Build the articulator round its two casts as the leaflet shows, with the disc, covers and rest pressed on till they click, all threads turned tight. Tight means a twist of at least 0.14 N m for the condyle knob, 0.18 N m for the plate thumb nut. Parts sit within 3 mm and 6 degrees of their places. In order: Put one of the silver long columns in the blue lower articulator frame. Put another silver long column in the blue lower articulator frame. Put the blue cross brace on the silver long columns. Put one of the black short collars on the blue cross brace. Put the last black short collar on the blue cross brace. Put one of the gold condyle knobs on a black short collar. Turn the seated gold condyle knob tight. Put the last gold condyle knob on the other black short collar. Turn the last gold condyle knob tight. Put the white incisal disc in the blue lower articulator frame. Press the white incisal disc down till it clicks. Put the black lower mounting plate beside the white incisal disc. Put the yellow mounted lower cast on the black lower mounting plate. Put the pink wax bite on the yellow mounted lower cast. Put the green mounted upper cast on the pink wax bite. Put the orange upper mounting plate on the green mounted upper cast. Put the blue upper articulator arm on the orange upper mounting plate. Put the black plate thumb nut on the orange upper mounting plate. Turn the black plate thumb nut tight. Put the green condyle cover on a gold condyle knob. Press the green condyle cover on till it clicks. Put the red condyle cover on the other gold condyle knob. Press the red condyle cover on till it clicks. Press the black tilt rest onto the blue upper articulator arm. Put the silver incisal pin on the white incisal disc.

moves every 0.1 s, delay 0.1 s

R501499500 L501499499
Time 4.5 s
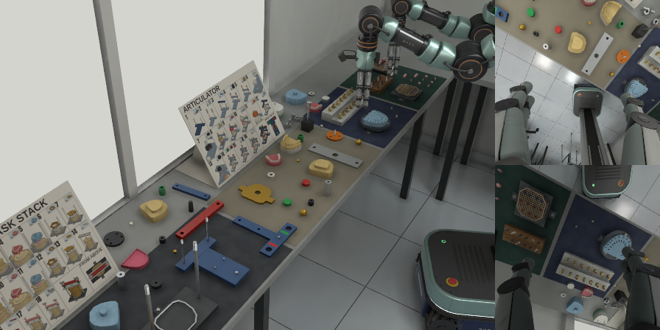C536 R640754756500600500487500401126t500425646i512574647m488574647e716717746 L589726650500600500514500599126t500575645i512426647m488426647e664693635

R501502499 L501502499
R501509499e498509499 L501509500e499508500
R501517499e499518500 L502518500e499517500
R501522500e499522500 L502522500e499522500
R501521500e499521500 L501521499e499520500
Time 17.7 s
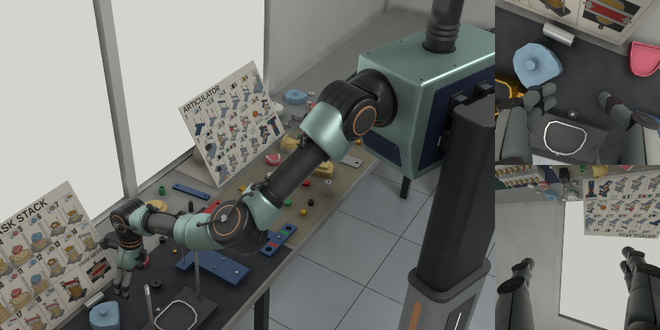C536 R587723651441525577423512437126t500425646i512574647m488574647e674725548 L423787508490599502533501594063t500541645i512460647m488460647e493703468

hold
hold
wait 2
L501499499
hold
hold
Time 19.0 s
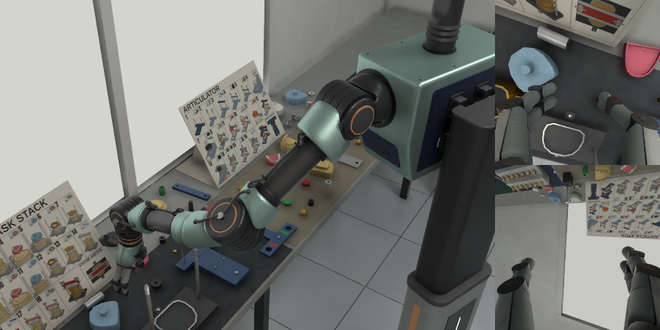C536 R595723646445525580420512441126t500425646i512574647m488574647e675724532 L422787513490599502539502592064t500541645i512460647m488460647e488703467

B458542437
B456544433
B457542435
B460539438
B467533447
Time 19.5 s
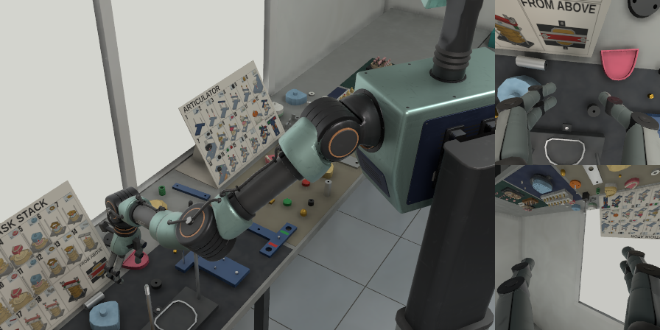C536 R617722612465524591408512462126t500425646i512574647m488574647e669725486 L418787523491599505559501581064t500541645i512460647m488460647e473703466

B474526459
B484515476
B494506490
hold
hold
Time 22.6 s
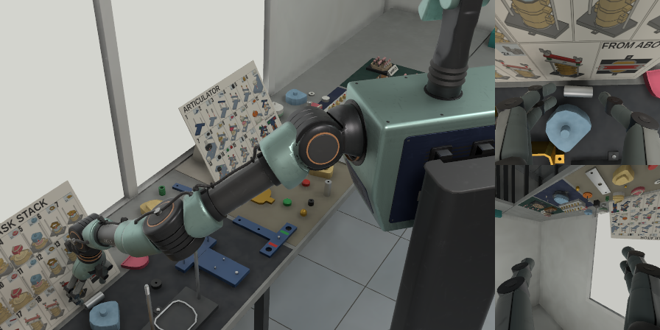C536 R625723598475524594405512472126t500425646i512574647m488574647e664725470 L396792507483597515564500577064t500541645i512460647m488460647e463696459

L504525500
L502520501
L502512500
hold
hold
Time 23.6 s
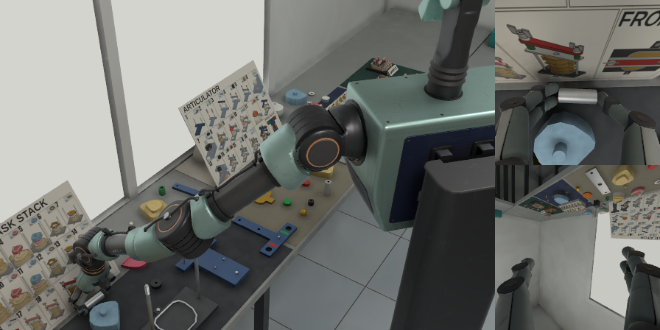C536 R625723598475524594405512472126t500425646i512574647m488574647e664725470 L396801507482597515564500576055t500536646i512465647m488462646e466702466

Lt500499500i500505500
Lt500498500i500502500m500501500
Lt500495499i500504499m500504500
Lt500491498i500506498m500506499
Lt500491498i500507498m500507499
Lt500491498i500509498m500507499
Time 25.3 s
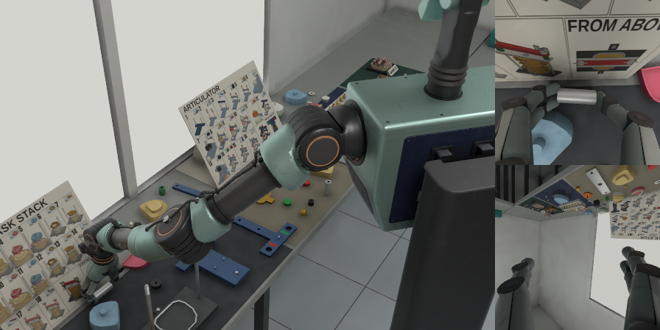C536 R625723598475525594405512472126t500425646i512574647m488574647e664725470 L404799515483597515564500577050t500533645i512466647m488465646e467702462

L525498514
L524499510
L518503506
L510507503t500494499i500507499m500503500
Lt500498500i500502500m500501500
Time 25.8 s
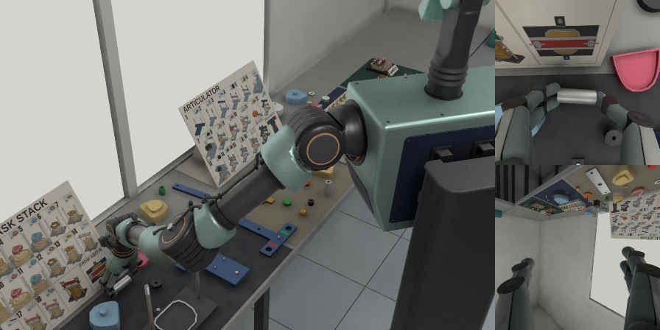C536 R625723598475524594405512472126t500425646i512574647m488574647e664725470 L414801520483597515564500577050t500533645i512466647m488465646e470705459

Lt500501500i500499500m500499500
Lt500502500i500498500m500498500
Lt500503500i500497500m500497500
Lt500504500i500496500m500495500
Lt500506500i500496500m500494500
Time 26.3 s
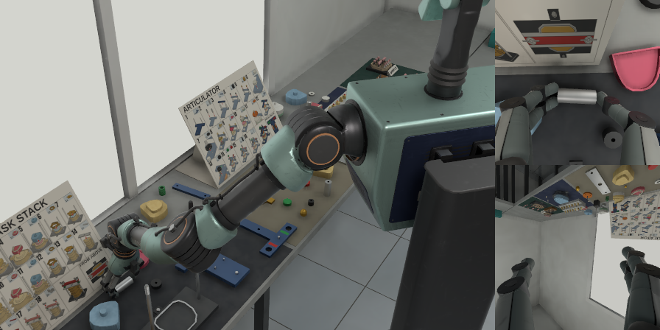C536 R625723598475525594405512472126t500425646i512574647m488574647e664725470 L414801520483597515564500577057t500537645i512463647m488462646e470705460

L501499500
Li500498500m500498500
Lm500501500
L501499499
hold
Lm500501501
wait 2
L500485499t500491500i500508500m500509500
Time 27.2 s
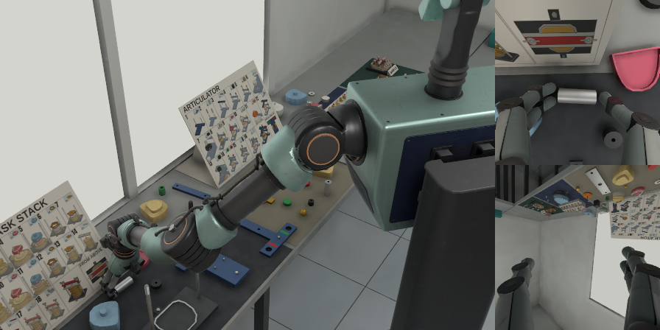C536 R625723598475525594405512472126t500425646i512574647m488574647e664725470 L414801520483597515564500577065t500542645i512460647m488459647e470705460

L500470499t500488500i500512500m500512500
L500461499499504501500t500488500i500512500m500512500
L502461500497508501500t500499500i500501500m500501500
L503468501495513501500t500496499i500504499m500504499
L502479501493517501500t500497500i500504500m500504500
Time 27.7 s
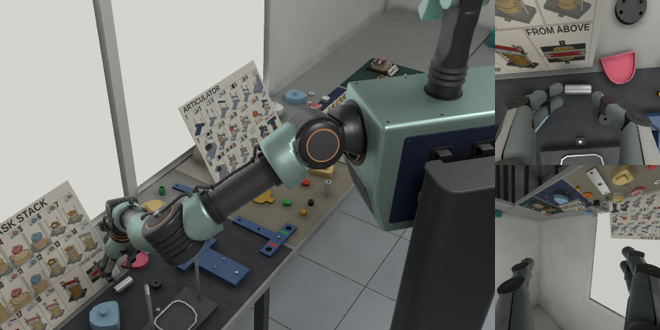C536 R625723598475524594405512472126t500425646i512574647m488574647e664725470 L414784520482598513572504569044t500531645i512470647m488470647e461690453

L502485501490523502500t500495500i500505500m500505500
L502488501488528502500t500496500i500504500m500504500
L502491502488531501500
L502494502488532501500t500499500
L502496501487533500500t500498499i500503499m500503499
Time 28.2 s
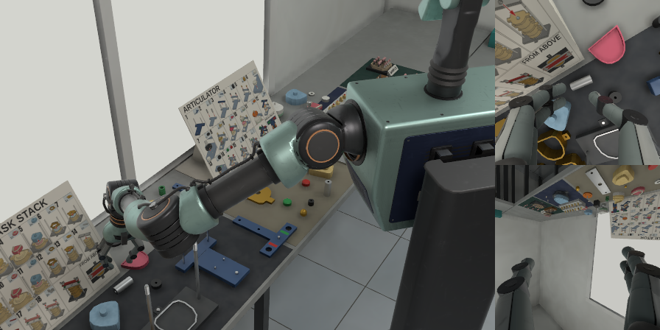C536 R625723598475525594405512472126t500425646i512574647m488574647e664725470 L414779521483599501596516523033t500525645i512475647m488475647e461691456

L502497501486533499500t500501500i500501500m500501500
L502499502487533498500t500497500i500502500m500502500
L503501502487533498500t500495499i500504499m500504499
L502504501488531497500t500500501i500499500m500499500
L502507501489527497500t500502501
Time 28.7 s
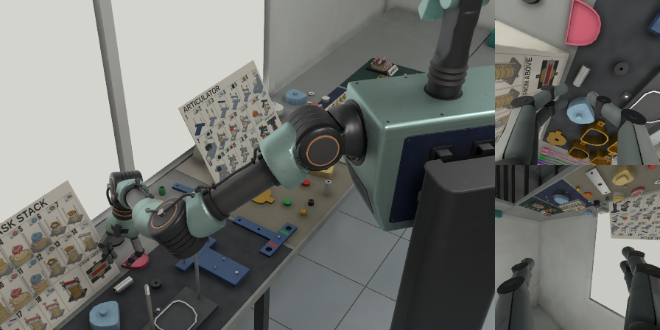C536 R625723598475525594405512472126t500425646i512574647m488574647e664725470 L415780522483598488592511461026t500522645i512479646m488478646e465700464

L502512501491523497500
L502516501493518497500
L501519501495512498500
L501519500497507499500
L501512499499503500500
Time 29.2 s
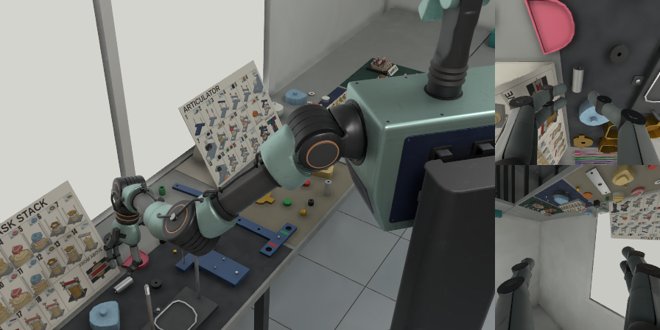C536 R625723598475525594405512472126t500425646i512574647m488574647e664725470 L415789522484597481577500436031t500525646i512476646m488476646e470707473

L501504499
L501500500
L501499499500501500500
L501499499
hold
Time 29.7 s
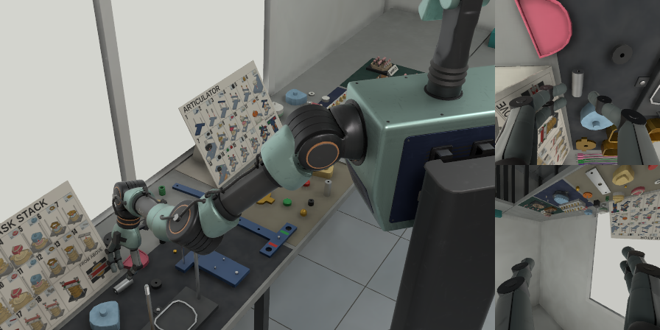C536 R625723598475525594405512472126t500425646i512574647m488574647e664725470 L415790522483597481576500435031t500525646i512476646m488476646e471708474

hold
L502511500
L502522500499500501500
L502525500
L501521500
L501512499
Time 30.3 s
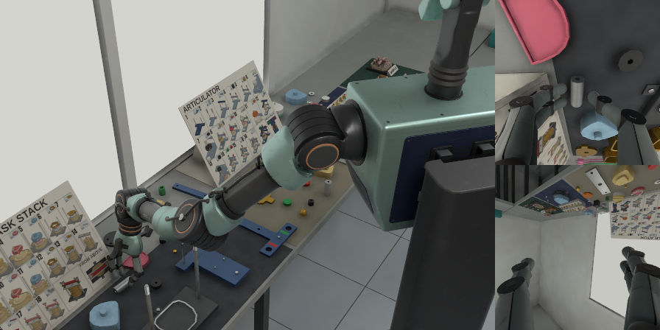C536 R625723598475525594405512472126t500425646i512574647m488574647e664725470 L415799522483596480576500435031t500525646i512476646m488476646e475711481

hold
Li500499501
Lt500495500i500502501m500503500
Li500503501m500504500
Lt500495500i500504501
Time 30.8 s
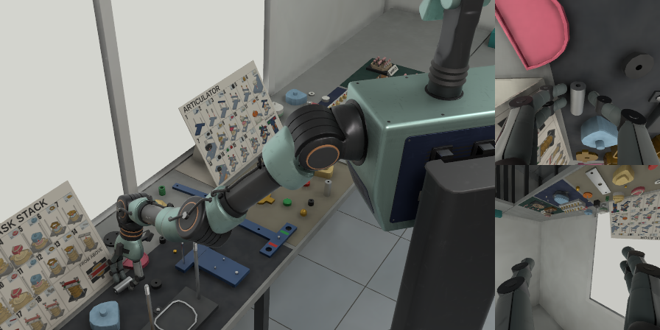C536 R625723598475524594405512472126t500425646i512574647m488574647e664725470 L415801522482596480576501435028t500522646i512477646m488477646e475711481

Lt500495500i500504501m500504501
Lt500495500i500505500m500504500
Lt500495500i500505500m500505500
Lt500499500i500506500m500505500
Lm500501500
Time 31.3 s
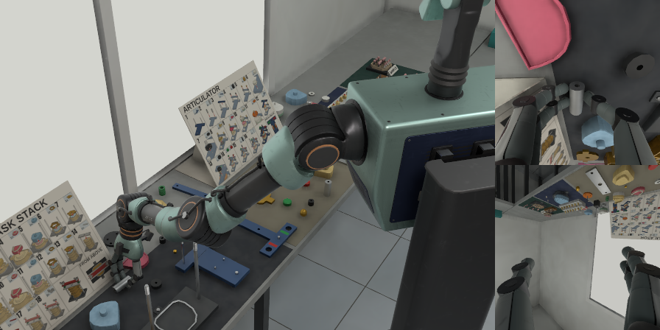C536 R625723598475525594405512472126t500425646i512574647m488574647e664725470 L415801523482596480576501435019t500516646i512479647m488482647e475711481

Li500507499
Li500507499m500499499
hold
Li500507499
Li500507499
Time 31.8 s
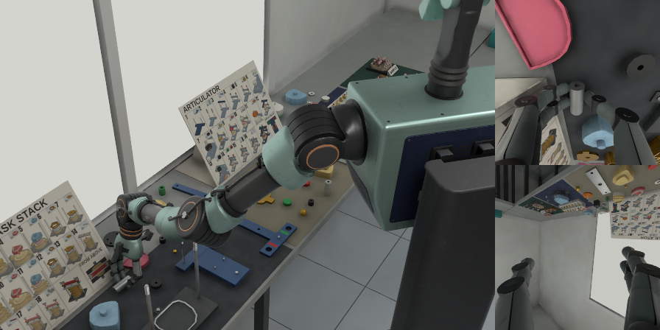C536 R625723598475525594405512472126t500425646i512574647m488574647e664725470 L415801523482596481576501435019t500517646i512480647m488482646e475711481

hold
Li500508499
hold
hold
Lt500498499i500504498
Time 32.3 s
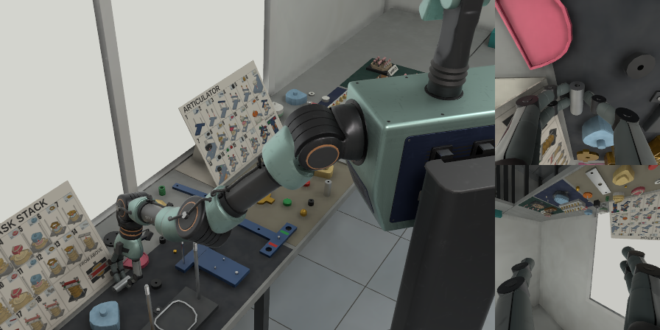C536 R625723598475525594405512472126t500425646i512574647m488574647e664725470 L415801523482596481576501435019t500517646i512481648m488482646e475711481

Lt500490496i500510496m500506498
Lt500483492i500516494m500512496
Lt500479490i500520492m500515494
hold
Li500520493
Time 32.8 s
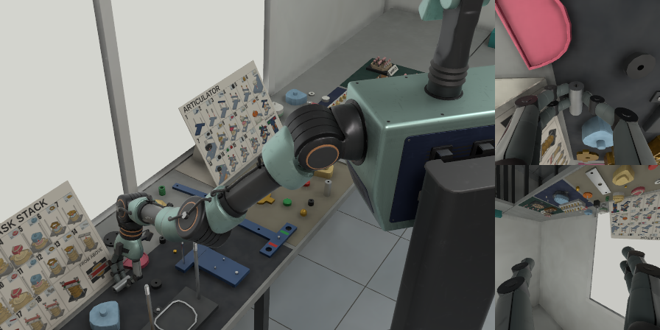C536 R625723598475525594405512472126t500425646i512574647m488574647e664725470 L415801523482596480576501435014t500514644i512482647m488484645e475711481

Lt500482491m500514495
hold
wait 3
L502487497
L502471497
L500454499
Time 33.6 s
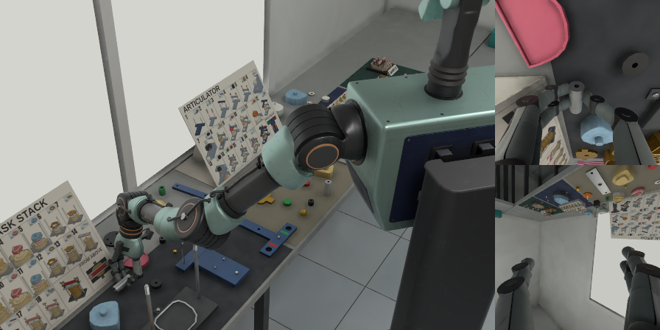C536 R625723599475525594405512472126t500425646i512574647m488574647e664725470 L415796522482596480576500435013t500514644i512482647m488484645e473710477

L501445499t500483493i500517494m500512496
L503448500t500481491i500519493m500513495
L505457501501499499500
L509467504503499498500i500518493
L515473508505499497500
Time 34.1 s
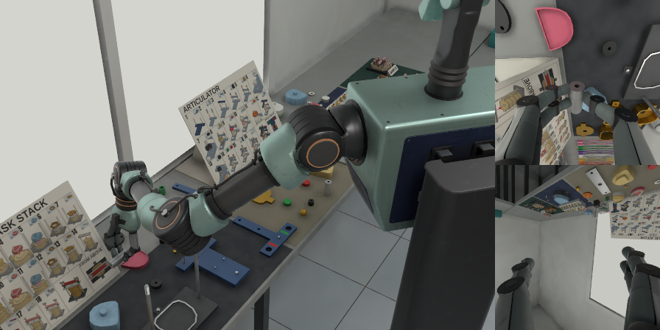C536 R625723598475525594405512472126t500425646i512574647m488574647e664725470 L417772523483597482576501435013t500514645i512483647m488485645e464698465

L523478513508499496500
L530482518510499495500
L539486522513499493500
L545490526515498491500
L547493528516498491500
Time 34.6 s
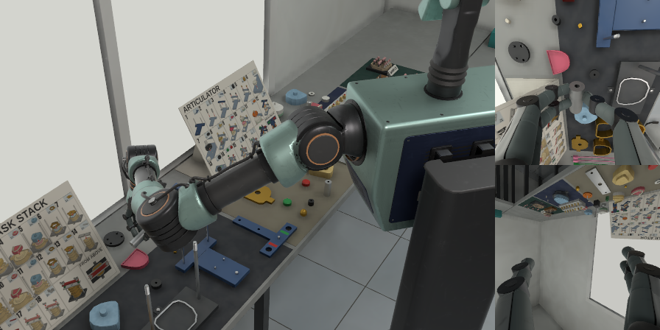C536 R625723598475524594405512472126t500425646i512574647m488574647e664725470 L434764534494600501578505437013t500514645i512483647m488485645e459688459

L548495529517498491500
L547497528516498491500
L547498529516498490500
L548499530517498490500t500483492i500516494m500511496
L547499529516498490500t500486494i500514495m500509497
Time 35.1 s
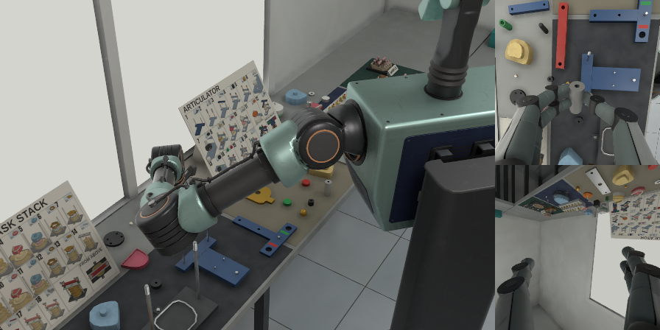C536 R625723598475525594405512472126t500425646i512574647m488574647e664725470 L460763550510595530581509443013t500514645i512483647m488485645e461691455

L549499529516498490500t500487494i500513495
L549498529516498490500
L548498528516498490500
L547498529516499490500
L547499529516499490500
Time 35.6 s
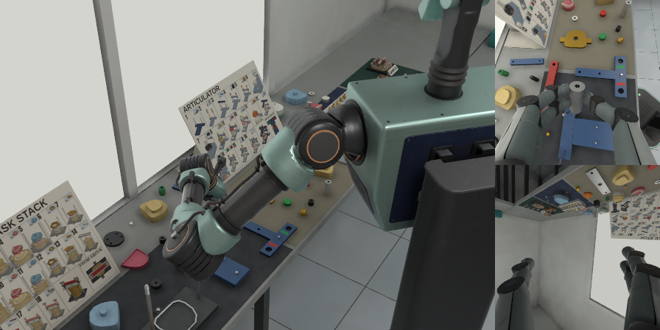C536 R625723598475525594405512472126t500425646i512574647m488574647e664725470 L486763566526579556585509448014t500515645i512483647m488485645e475709454

L548499529516499490500
L547499528515499490500t500485494
L547499529515499490500t500486495i500513496
L547499529515499490500
L548500529516499489500t500486494
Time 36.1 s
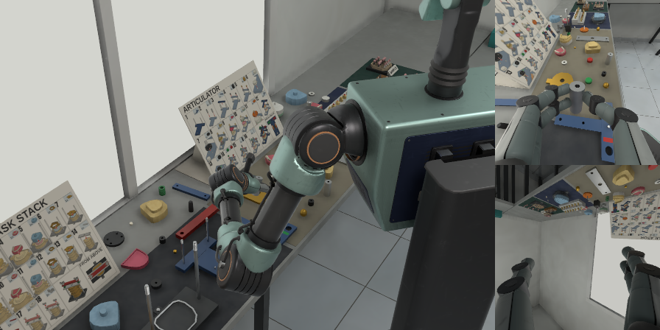C536 R625723598475525594405512472126t500425646i512574647m488574647e664725470 L511762583537554576588507452014t500515645i512483647m488485645e502727460

L546500528515499489500t500485493i500514495
L545500527514499490500t500486494i500513495
L536499522512500492500t500484492i500515494m500510496
L526499515509500494500t500486494i500513495m500509497
L513499507
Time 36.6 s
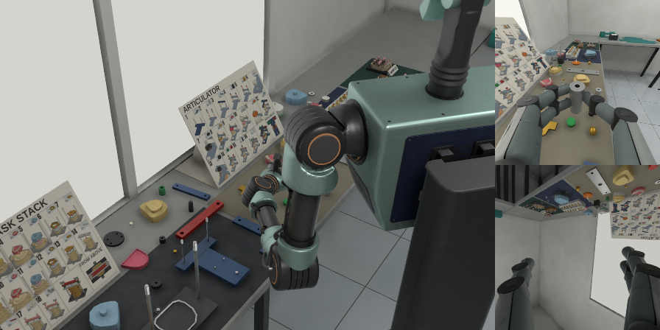C536 R625723599475525594405512472126t500425646i512574647m488574647e664725470 L532762596543528586589503455014t500514645i512483647m488485645e524732469

hold
hold
hold
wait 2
L500500499
L499500499
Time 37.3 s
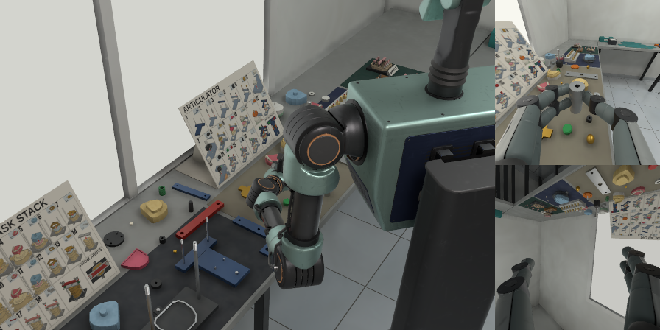C536 R625723599475525594405512472126t500425646i512574647m488574647e664725470 L533762596543528586589502454014t500514645i512483647m488485645e525732470

hold
hold
hold
B501499502
B502497509
B505493520
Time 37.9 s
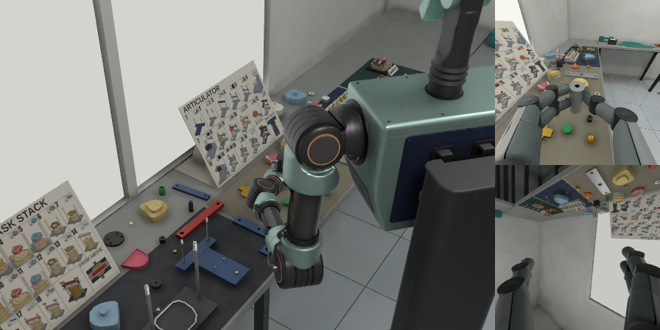C536 R624723599475524594405512471126t500425646i512574647m488574647e664725471 L533762596543528586589502455014t500514645i512483647m488485645e525732469

B508489531
B511485541
B514483548
B516480557
B518478564
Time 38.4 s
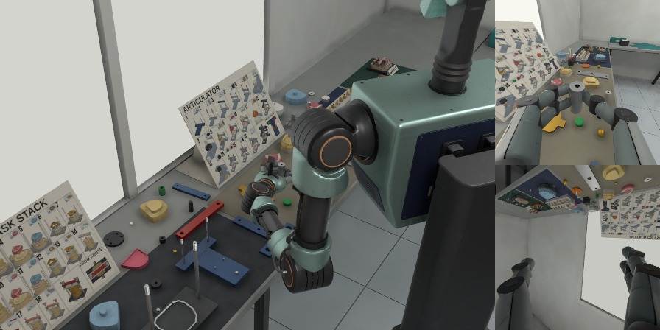C536 R612723609462524589410512458126t500425646i512574647m488574647e669725491 L521762594530527591595502468014t500514645i512483647m488485645e532732467

B520476571
B522474576
B522473578
B523472581
B523472582
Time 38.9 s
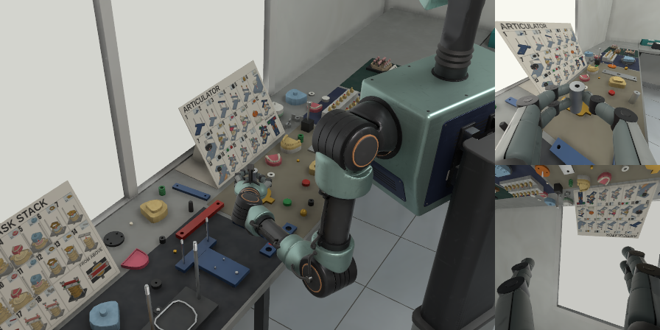C536 R583723624439524576425512435126t500425646i512574647m488574647e670725527 L500762585504528596600502495014t500514645i512483647m488485645e545732466

B523473581
B522473579
B521474575
B520476569
B518479563
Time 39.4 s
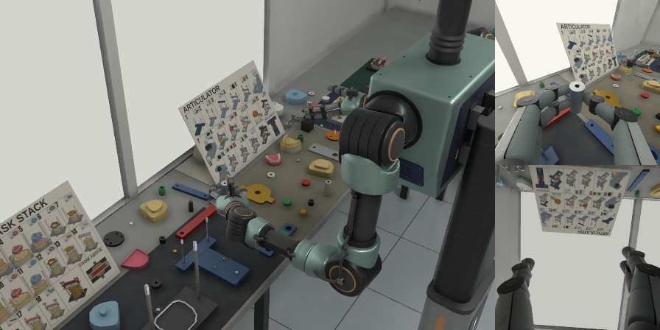C536 R548723631420525555447512416126t500425646i512574647m488574647e661725562 L481762569476528593597502524014t500514645i512483647m488485645e558732468

B516481557
B513483549
B511486539
B508489530
B505493520
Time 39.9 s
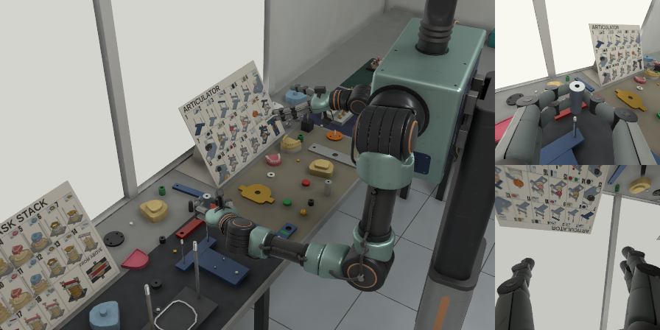C536 R526723630411525539463512408126t500425646i512574647m488574647e651725581 L471762557460528587591502541014t500514645i512483647m488485645e565732471

B502497510
hold
hold
hold
hold
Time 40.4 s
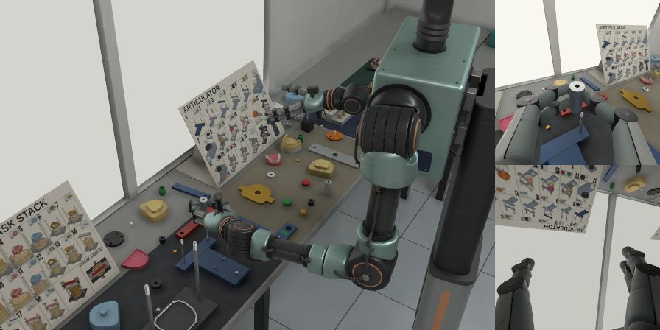C536 R523723629410524537465512407126t500425646i512574647m488574647e650725583 L470762554457528586590502544014t500514645i512483647m488485645e566732472

hold
L503502506500501500500
L505506511501503500500
L505507510
L503507506500502500500
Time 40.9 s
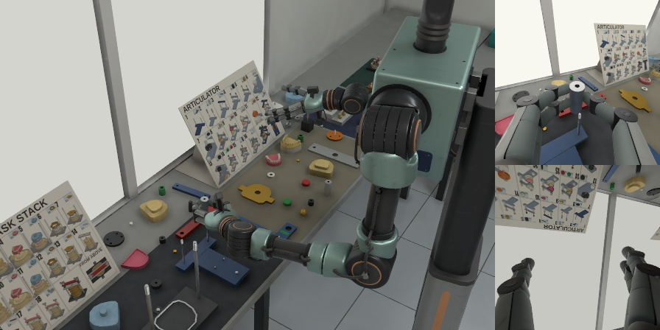C536 R523723629410525537465512407126t500425646i512574647m488574647e650725583 L471764557460527587591502541014t500514645i512483647m488485645e566733475

L502505503
hold
L501500499
L501499499
hold
L501499500
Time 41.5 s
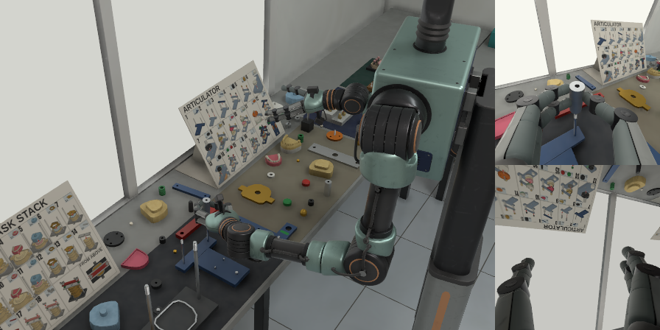C536 R523723629410525537465512407126t500425646i512574647m488574647e650725583 L471766559461527588591502540014t500514645i512483647m488485645e565733475

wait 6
L501499499500500499500
L500501499499500498500
L500502499498500498500
L500503500498500498500
L500502500498500498500
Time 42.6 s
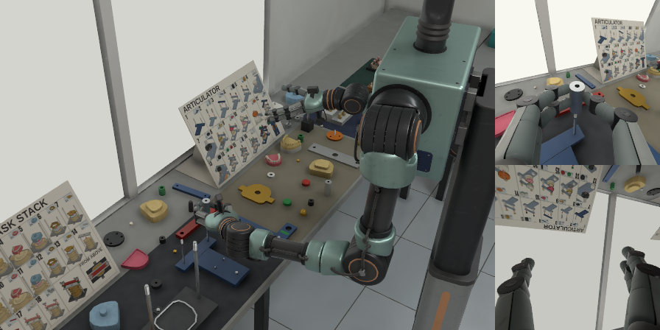C536 R523723629410525537465512407126t500425646i512574647m488574647e650725583 L471767559461530587591501540014t500514645i512483647m488485645e565733476

L501502499498500498500i500512496
L501503499498500498500
L501503499
L501503500
L501503500
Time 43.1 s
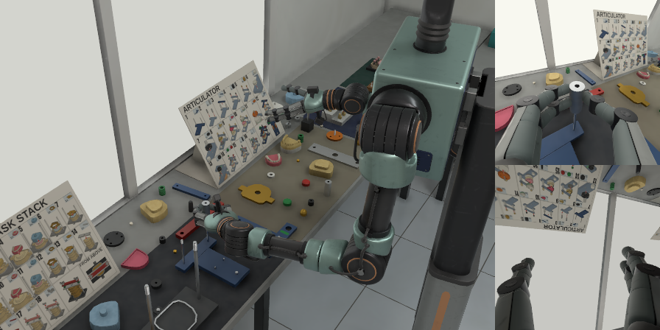C536 R523723629410525537465512407126t500425646i512574647m488574647e650725583 L471769559462534586591499540014t500514645i512483647m488485645e564733476

L501503499
L501504499
L501504499
L501504500
L501504500
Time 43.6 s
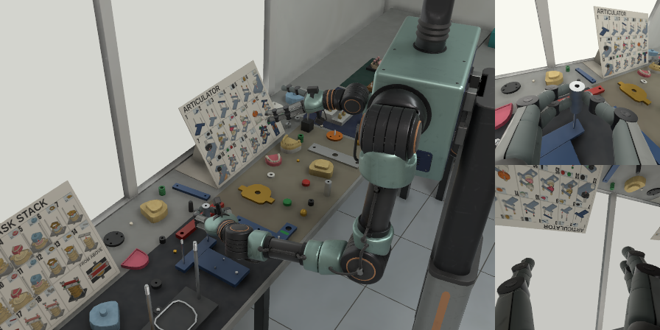C536 R523723629410525537465512407126t500425646i512574647m488574647e650725583 L471771559462534586591499540014t500514645i512483647m488485645e564733477

L501504500
L500502499
hold
hold
hold
